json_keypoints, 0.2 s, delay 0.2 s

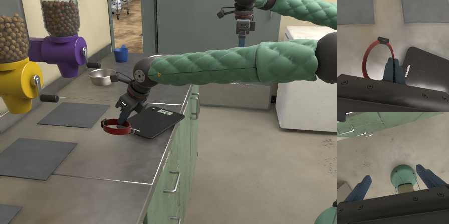R 690 66 233, 0 0 -100, 0 -100 0, 110. L 1062 433 80, 50 -15 -86, -29 -96 0, 1. Camera 712 1371 564, 18 -89 -42, -98 -19 -2
{"right": {"points": [689.8, 66.4, 353.0, 689.6, 131.1, 232.9, 689.6, 1.1, 233.1]}, "left": {"points": [1001.9, 450.2, 182.6, 1058.5, 422.4, 79.9, 1064.6, 442.9, 80.0]}}

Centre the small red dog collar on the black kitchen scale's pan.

{"right": {"points": [689.9, 66.6, 352.4, 689.8, 131.5, 232.3, 689.8, 1.5, 232.4]}, "left": {"points": [962.6, 357.2, 187.1, 1018.9, 329.8, 84.3, 1024.7, 348.9, 84.3]}}
